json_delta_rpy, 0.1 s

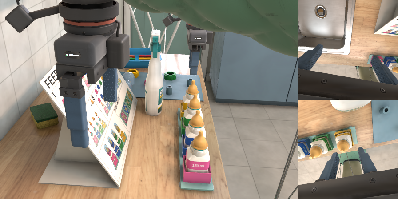R 527 12 1083, 0 0 -100, 15 -99 0, 44. L 633 527 1207, 0 0 -100, 0 -100 0, 110. Base. Camera 491 874 1430, 17 -86 -48, -98 -20 2

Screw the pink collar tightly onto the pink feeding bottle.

{"right": {"position": {"x": 8.4, "y": -21.4, "z": 0.3}, "rotation": {"roll": 0.1, "pitch": -0.1, "yaw": 1.4}, "grip": 0.60}}
